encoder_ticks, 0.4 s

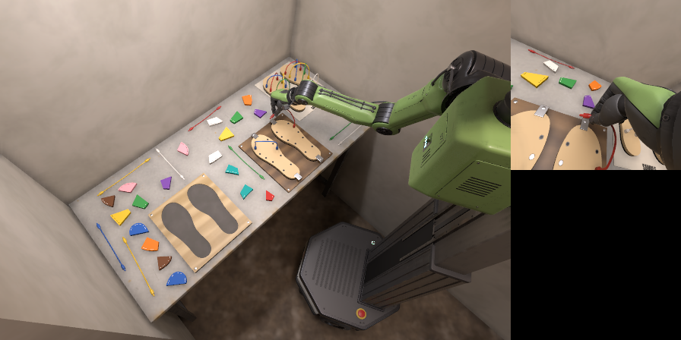R joints 12 19 84 -62 41, 559 -330 94, 10 9 -99, 80 -60 2, 0, tips 15 41 125, 16 54 126, 7 45 66, -10 42 59. Torso joints 846. Base. Camera 367 495 1105, 15 -47 -87, -94 -33 1
2180,2259,3009,1347,2518,0,15,41,125,16,54,126,7,45,66,-10,42,59,846,0,0,2048

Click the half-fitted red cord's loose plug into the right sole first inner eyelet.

2136,2260,3048,1425,2340,0,15,51,122,18,43,123,7,45,66,-10,42,59,846,0,0,2048
